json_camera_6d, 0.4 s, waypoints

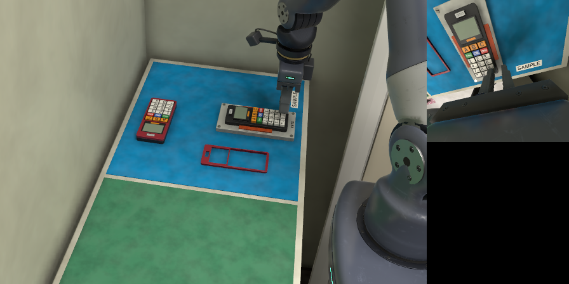R 152 -82 1208, -5 75 66, 14 -65 74, 19. Base. Camera 772, 5 -75 -66
{"arm": {"position": [0.152, -0.082, 1.208], "rotation": [-0.989, -0.130, 0.076, 0.143, -0.653, 0.743], "gripper": 0.019}, "base": [0.000, 0.000, 0.000]}

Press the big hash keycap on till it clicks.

{"arm": {"position": [0.152, -0.072, 1.215], "rotation": [-0.989, -0.129, 0.076, 0.143, -0.653, 0.744], "gripper": 0.019}, "base": [0.000, 0.000, 0.000]}
